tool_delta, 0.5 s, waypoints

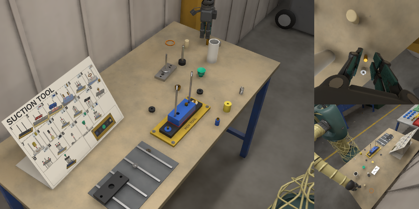R 263 986 1574, 4 100 -1, 25 0 97, 32. Base. Camera 1058, 0 69 72, 100 -1 0

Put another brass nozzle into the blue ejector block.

R504501530 B500500500
